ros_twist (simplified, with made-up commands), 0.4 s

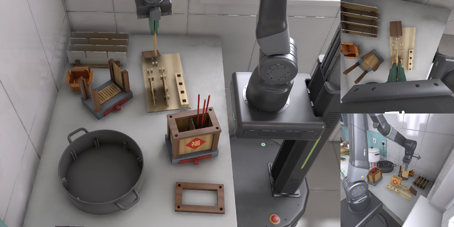R 458 -129 1047, 0 0 -100, -97 -23 0, 2. Camera 393 872 1893, 0 -61 -79, -100 -2 1

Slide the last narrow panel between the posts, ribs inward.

twist: {linear: {x: 0.193, y: 0.135, z: 0.023}, angular: {x: 0.01, y: 0.00, z: 0.48}}
gripper: {position: 0.000}
